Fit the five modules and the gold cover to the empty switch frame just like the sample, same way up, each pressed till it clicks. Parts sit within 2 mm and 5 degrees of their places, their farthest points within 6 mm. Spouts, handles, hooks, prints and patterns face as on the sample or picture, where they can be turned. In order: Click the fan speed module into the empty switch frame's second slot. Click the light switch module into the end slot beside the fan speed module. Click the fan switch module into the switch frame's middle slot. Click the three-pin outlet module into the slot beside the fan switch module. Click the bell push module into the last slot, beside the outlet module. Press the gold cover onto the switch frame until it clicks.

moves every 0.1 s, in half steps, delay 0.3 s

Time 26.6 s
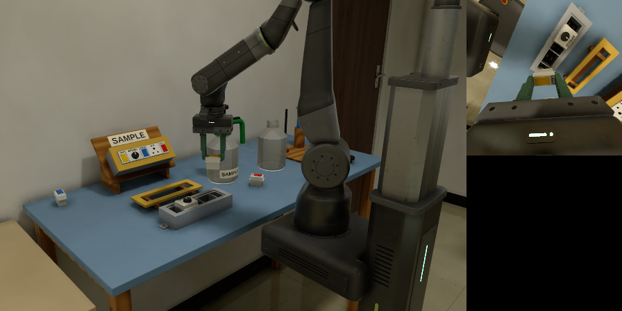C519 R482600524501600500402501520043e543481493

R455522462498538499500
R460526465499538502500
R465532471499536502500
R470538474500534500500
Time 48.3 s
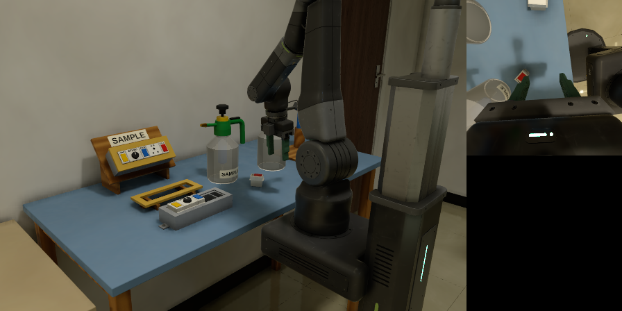C519 R543610565506600504554500416062e552481506

R586518563497506503500
R581528559497506503500
R572536553
R551546538500502500500
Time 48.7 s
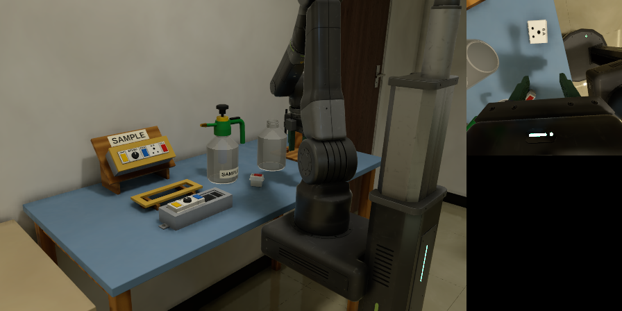C519 R562612578502600501548500412062e556484520

R529550523
R512542510
R502528501
R499512498
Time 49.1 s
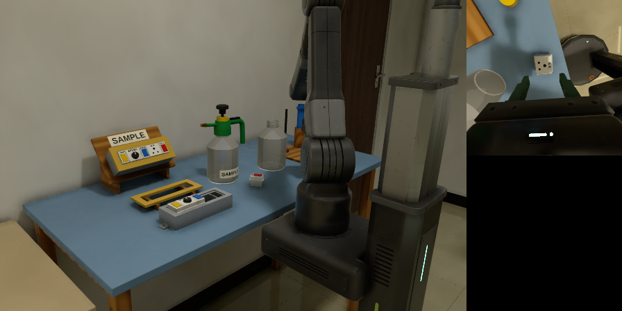C519 R575621588500600499545499411062e560490535

hold
hold
hold
hold
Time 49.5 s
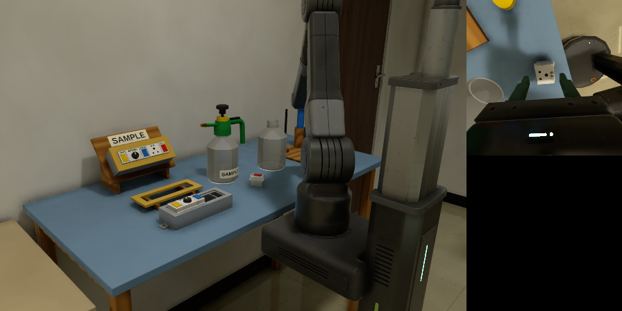C519 R576626589500600499545499411062e560491539

hold
R497500497
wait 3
R497506495
R498516493
R498526493
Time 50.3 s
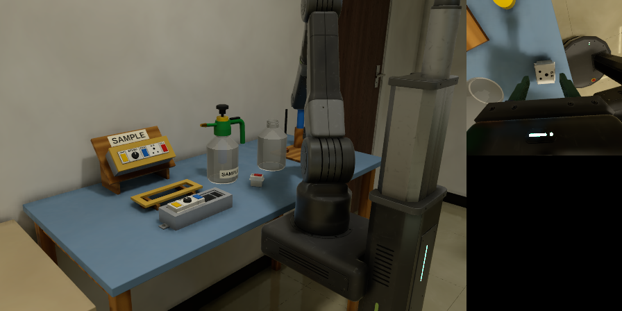C519 R576626589500600499545499411062e560491539

R499532496
R499526498
R499516498
R499508498
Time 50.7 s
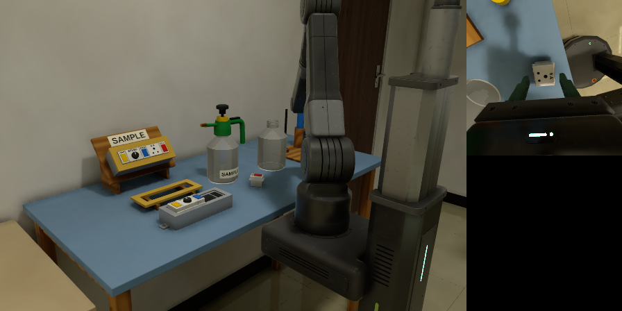C519 R576631588500600499545499411062e560494543

hold
hold
R499498498500502500473
hold
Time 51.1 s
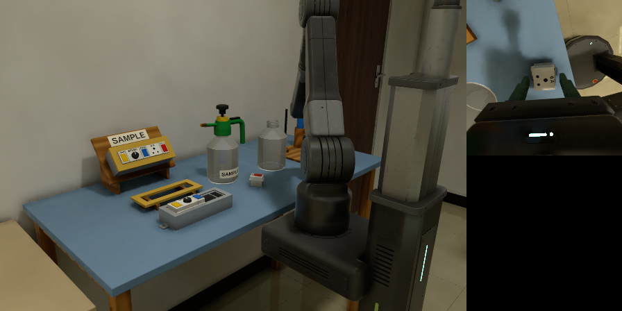C519 R576634588500600499545499411062e559495545

hold
hold
hold
hold
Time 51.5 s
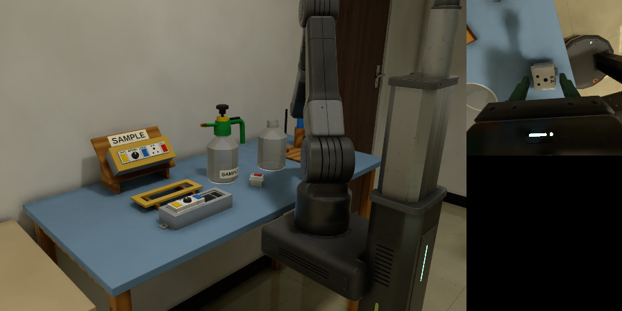C519 R575634588500600499545499411058e559495545

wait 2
R497484495502502501500
R490468491502508501500
R478456483500520500500
R465452477500530500500
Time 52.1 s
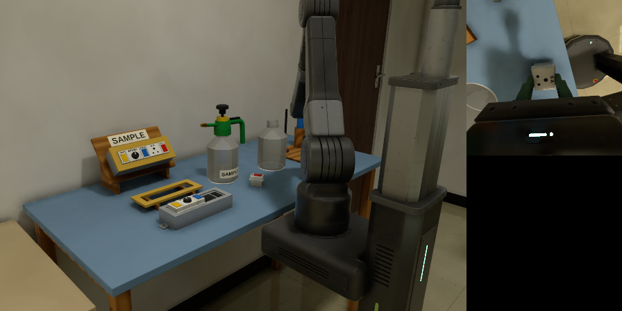C519 R575633588500600500544500410043e559494543

R458454473500534500500
R455458468500536500500
R455464468500538500500
R453466467499540502500
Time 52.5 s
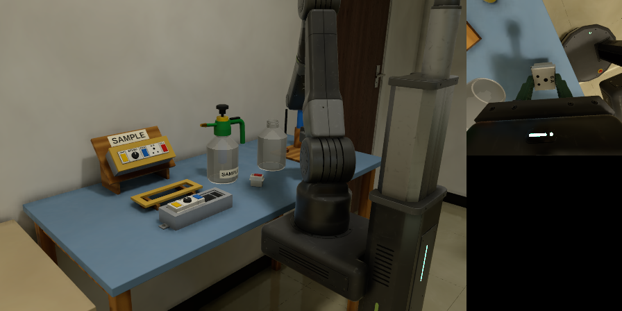C519 R569623583500600500525500403043e556488532

R453468467499540502500
R453468469500538500500
R451470467498538499500
R451472467500538500500
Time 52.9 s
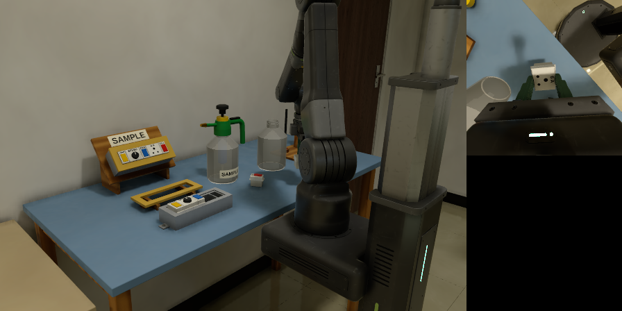C519 R558615576500600500496500400043e554484520

R451474467499538502500
R449474466499538502500
R448474464500540500500
R444474463500540500500
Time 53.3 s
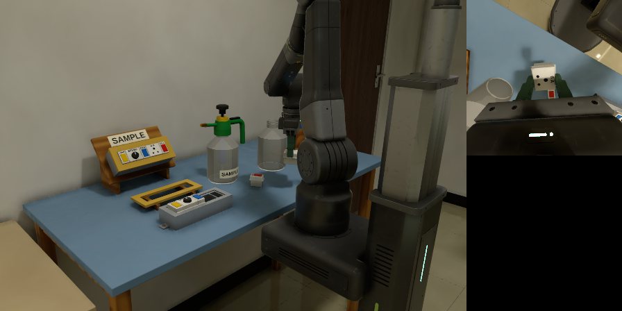C519 R548609570500600500467500405043e553481509

R442472462499538502500
R440472462499538502500
R435474458499538502500
R428476454499538502500
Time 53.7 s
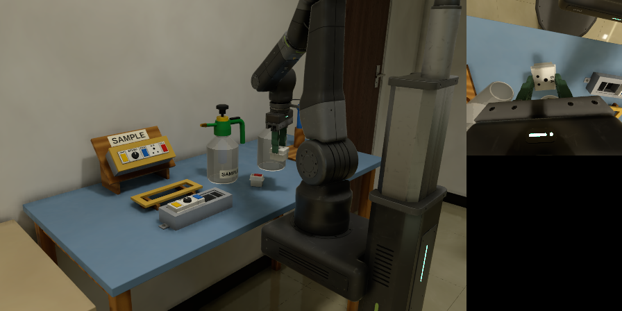C519 R535603562500600500441500419043e554480499

R422476448500540500500
R416478446498540499500
R414486445498538501500
R419494449499538502500
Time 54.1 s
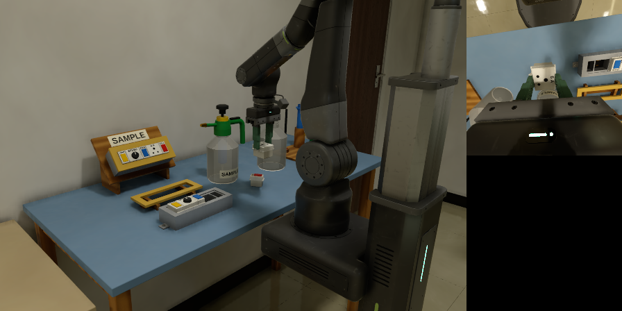C519 R520598552501600500420501440043e557479492

R429502456499540502500
R442506464499540502500
R455510470499538502500
R464512475499538502500
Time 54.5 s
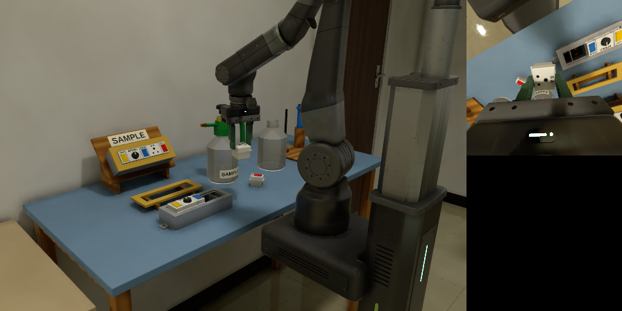C519 R503596541501600500406501466043e555479492

R468512480499538502500
R472514481500538500500
R474514482500540500500
R475514484499540502500
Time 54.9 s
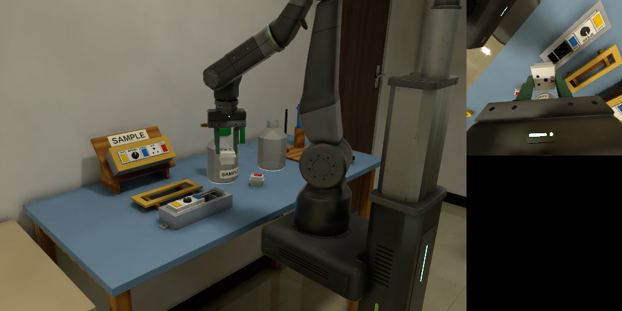C519 R494599535500600500400500495043e550480493

R479516486499538502500
R481516486500538500500
R481516486500538500500
R481518488500538500500
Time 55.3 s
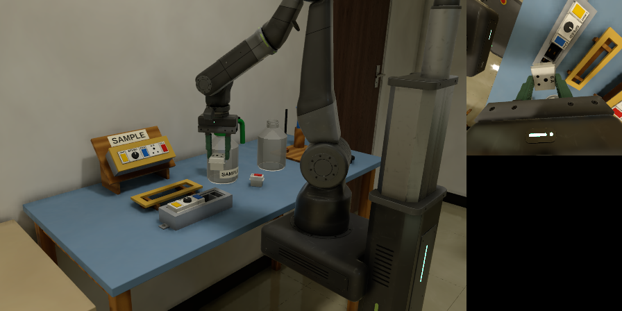C519 R488602532500600500403500524043e545480494

R483520489500538500500
R485522487500538500500
R487524488499534502500
R488526490499530502500
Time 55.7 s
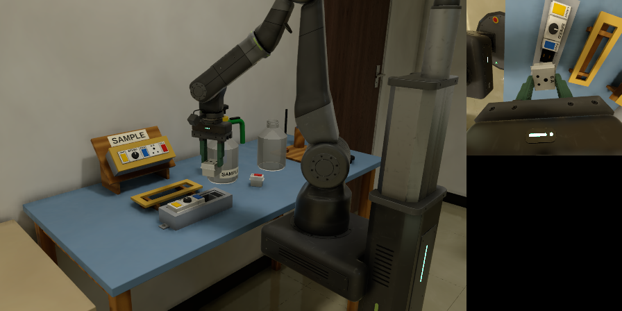C519 R484607529501600500414501551043e539482495

R492528493500524500500
R495532496500518500500
R498530499
R501524498
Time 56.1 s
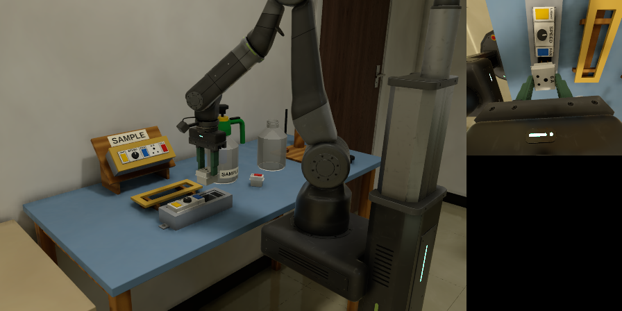C519 R481613527500600500428500570043e532483496

R502512499
hold
hold
hold
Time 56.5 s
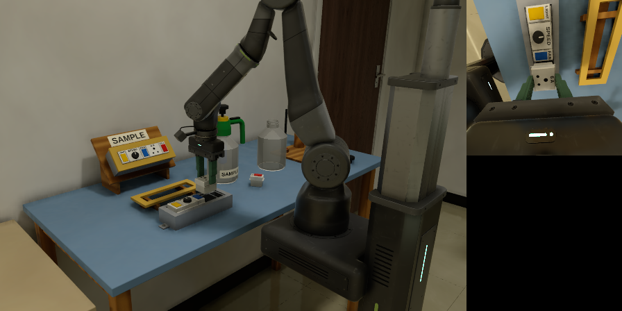C519 R481618526500600500431500573043e527485498

hold
hold
R501500502
hold
R502500501
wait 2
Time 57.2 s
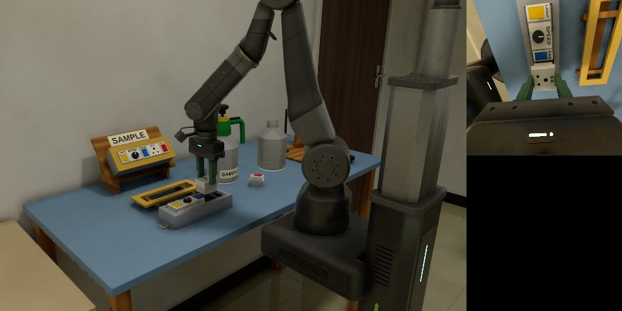C519 R481618527500600500431500572043e527485498

R504506501
R504514501500502500500
R502522501
R500526500
R502528501
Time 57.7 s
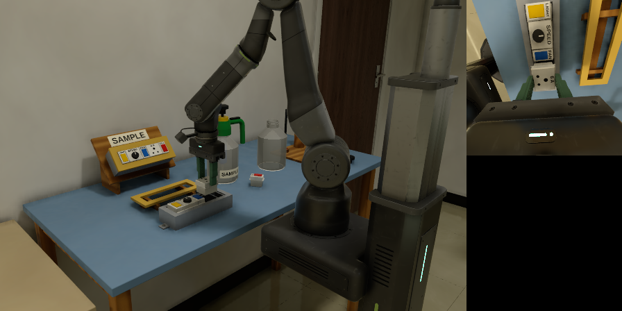C519 R481620527500600500431500573043e526485498

R502528501
R502528501
R502528499
R502528499
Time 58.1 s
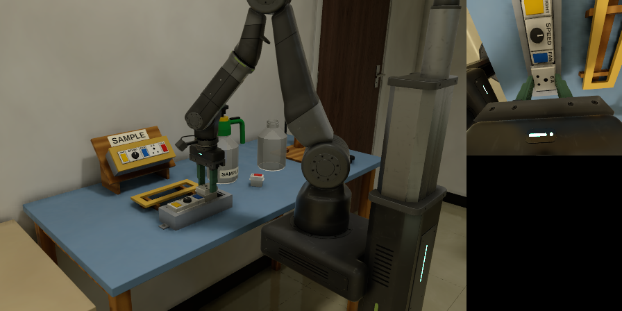C519 R481626527500600500432500573043e520488500

R502524499
R502522499
hold
hold
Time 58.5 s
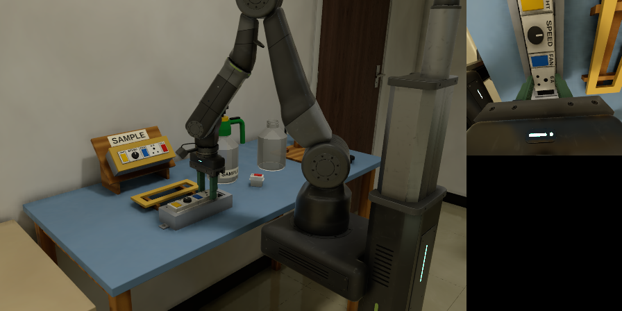C519 R481630527499600500432499573043e515489501

R502510499
R502500499
R502496499
hold
hold
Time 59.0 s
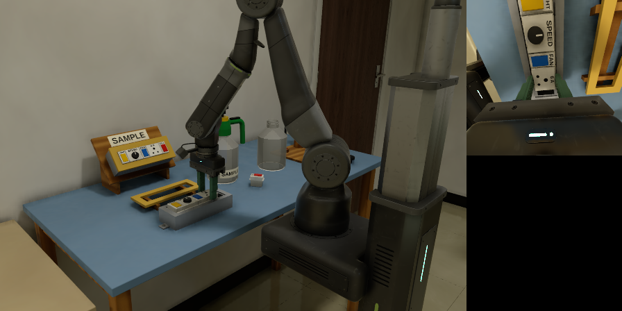C519 R481630527500600500432499573043e516489501

R502498501500500500500
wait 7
R502498501500500500514
hold
R502498499
R502498499501500498500
hold
hold
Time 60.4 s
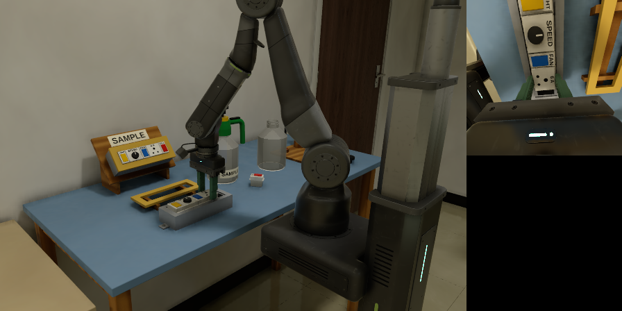C519 R481630527499600500432499573044e516489501

R502500501500500500505
hold
hold
hold
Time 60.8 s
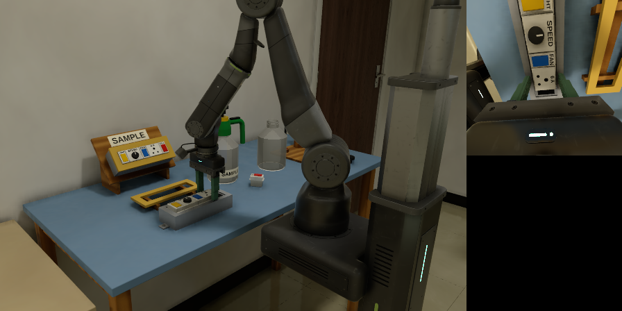C519 R481630527500600501432500573062e516489501

R503486503
R508470507500498500500
R525454522499492502500
R544446540500486500500
R563452554500480500500
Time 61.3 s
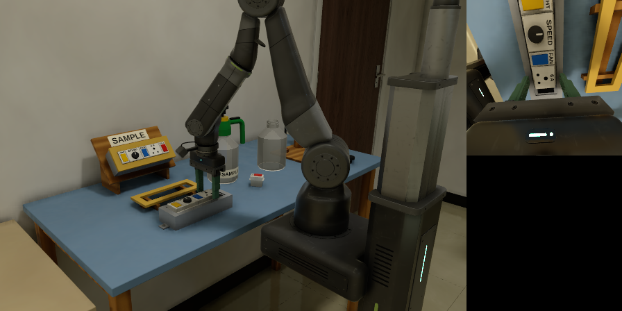C519 R482627527500600501431500573062e519488500

R574462559500476500500
R582472560500474500500
R587478557501472498500
R589486558501472498500
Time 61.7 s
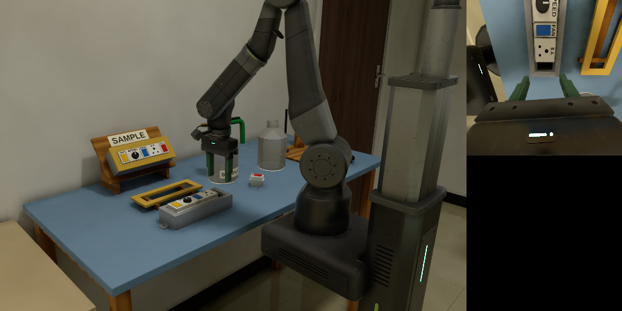C519 R494616538499600500422500562062e535483501

R586492563501470498500
R574502576501470498500
R556510585501472498500
R536522590501478498500
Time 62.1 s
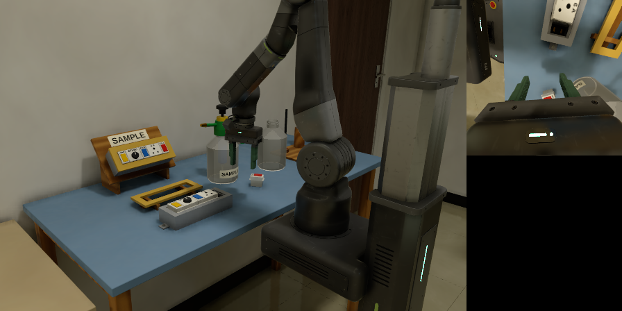C519 R513613551500600500410500544062e544481503

R518532587501482498500
R507540567501488498500
R501546540502494501500
R499538516502498501500
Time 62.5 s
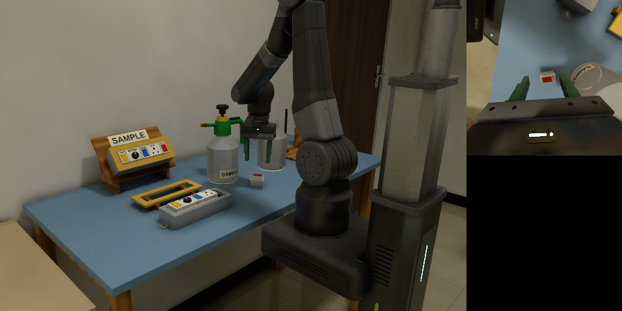C519 R522617570500600499404500527062e540485517

R501526502
R501512498
hold
R501500498
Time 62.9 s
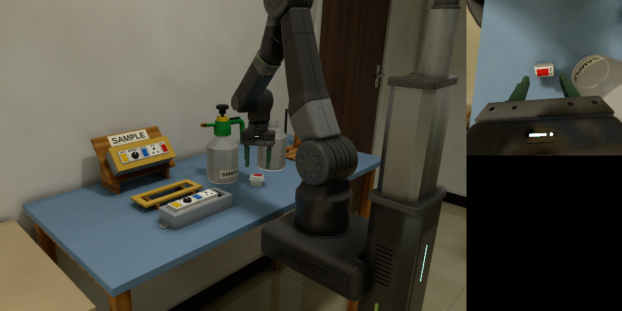C519 R522625575500600499403500524062e535489527

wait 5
R499500498
hold
hold
hold
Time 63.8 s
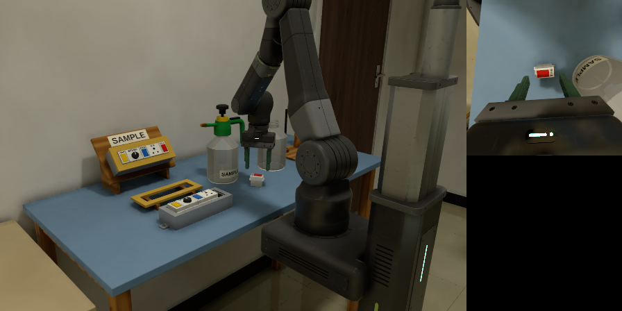C519 R522626575500600500403500525062e535489527

R501506498
R499516496
R499528496500498500500
R499532498
R501526498
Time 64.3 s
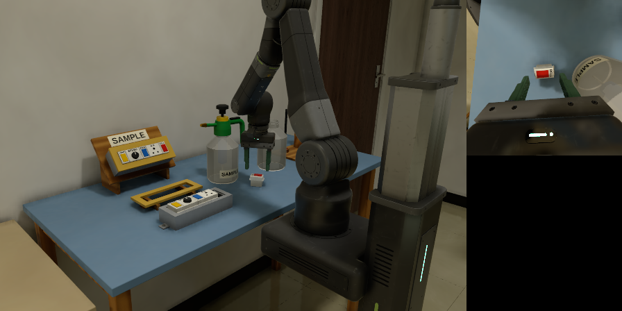C519 R522627575500600500403500525062e534490528

R501516498
R501508498
hold
hold
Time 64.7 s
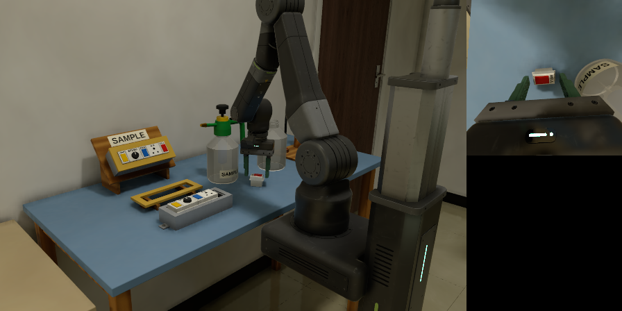C519 R522633575500600500403500524062e531493533

R501498498500500500473
hold
hold
hold
hold
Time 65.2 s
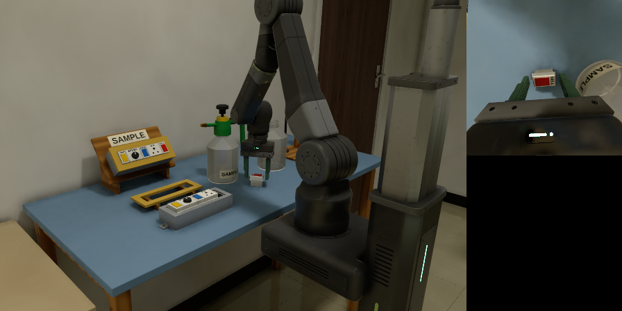C519 R522634574500600499403500524062e530493533

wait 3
R501484496500500500490
R502468492500502500500
R508452473500504500500
R513442450500508500500
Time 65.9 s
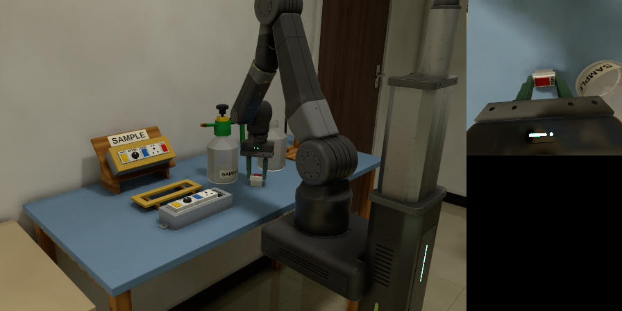C519 R522634574500600499403500524043e531492532

R507442427500514500500
R498448414500518500500
R475452415500522500500
R451454425500526500500
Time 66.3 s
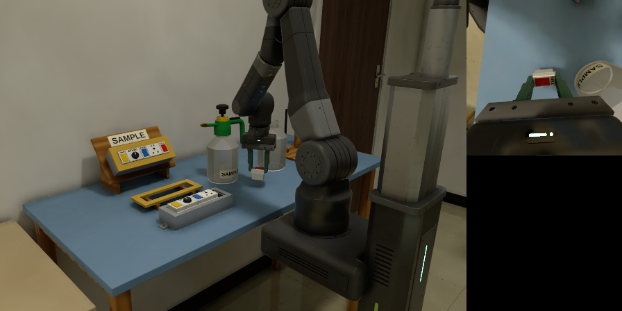C519 R523623567500600500404500529043e539485517

R431456438498528499500
R417460448498528501500
R407470456499530502500
R407482456499530502500
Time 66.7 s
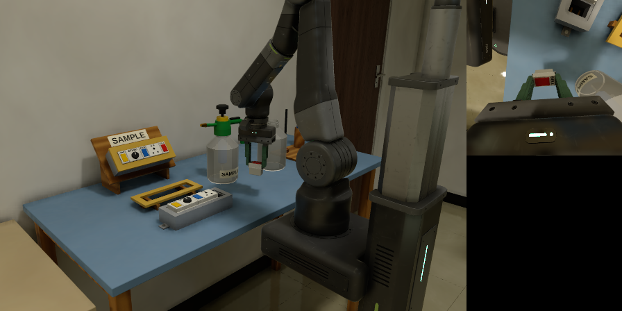C519 R516612549501600501411500545043e546481500

R414502454498528501500
R426522453498526501500
R452540465500518500500
R475548480500510500500
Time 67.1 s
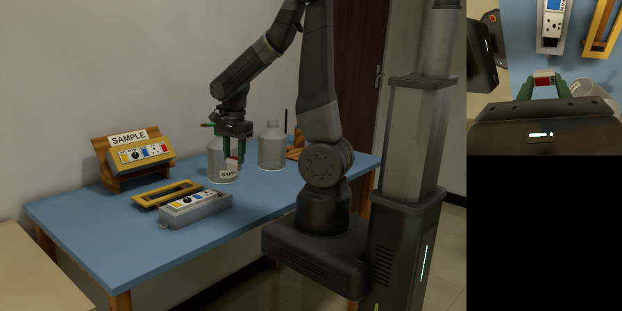C519 R497607539500600500423500563043e542481497

R490542493499504502500
R496528499
R502512499
R502502499
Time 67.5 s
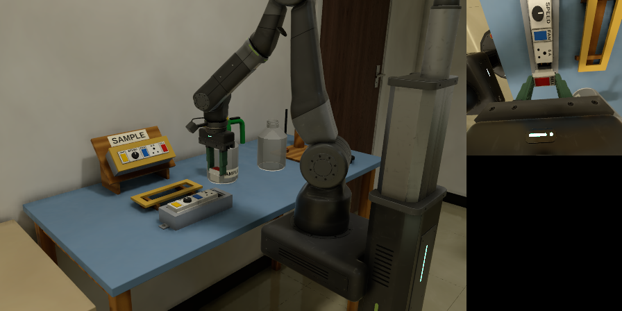C519 R488615533501600500431501572043e531484500

hold
hold
hold
R502508501
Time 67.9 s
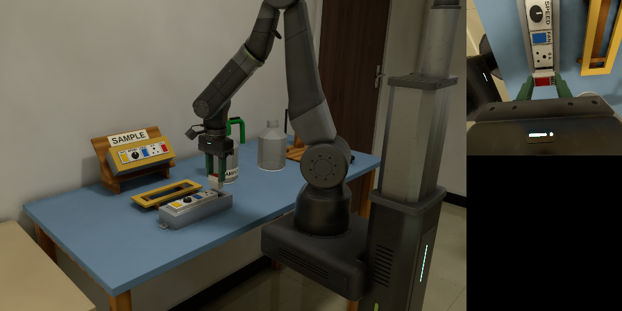C519 R487618533500600500431500572043e530484500

R502516501
R502522501
R502526501
R502528501
R502530501
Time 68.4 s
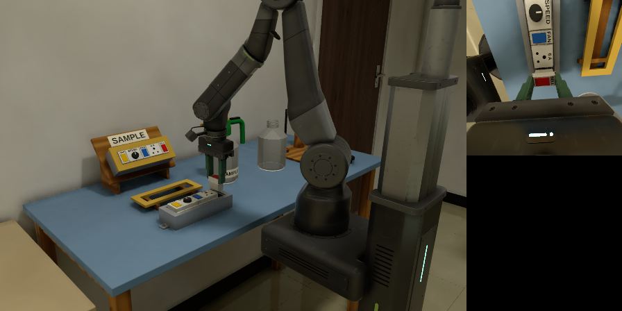C519 R488620533500600500431500572043e527485501

R500528500
R502528501
R502532501
R502534501
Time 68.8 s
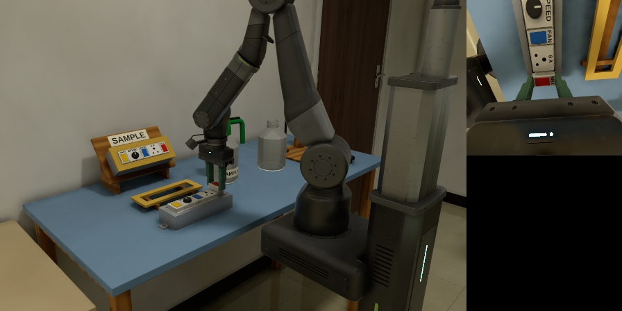C519 R488627533500600500431500572043e521488504

R500526500
hold
hold
R502510501
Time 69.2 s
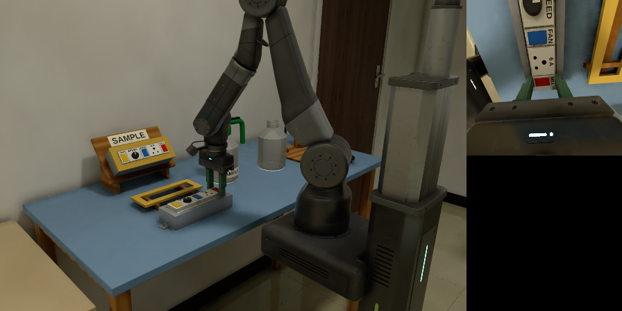C519 R488630533500600500431500572043e518489505

R502500501
R502498501
hold
hold
